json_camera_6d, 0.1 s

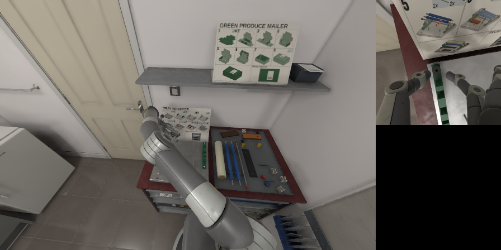R -198 82 1030, 14 55 82, 95 16 -27, 35, tips 0 -30 176, 30 124 157, 0 28 178, -30 125 157. Base. Camera 891, 0 -72 -69
{"arm": {"position": [-0.198, 0.082, 1.030], "rotation": [0.281, -0.820, 0.498, 0.949, 0.161, -0.272], "gripper": 0.035, "thumb": [0.000, -0.030, 0.176], "index": [0.030, 0.124, 0.157], "middle": [0.000, 0.028, 0.178], "ring": [-0.030, 0.125, 0.157]}, "base": [0.000, 0.000, 0.000]}

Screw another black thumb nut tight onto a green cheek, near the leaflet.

{"arm": {"position": [-0.202, 0.076, 1.020], "rotation": [0.135, -0.837, 0.530, 0.986, 0.059, -0.157], "gripper": 0.035, "thumb": [0.000, -0.030, 0.176], "index": [0.030, 0.124, 0.157], "middle": [0.000, 0.027, 0.178], "ring": [-0.030, 0.125, 0.157]}, "base": [0.000, 0.000, 0.000]}
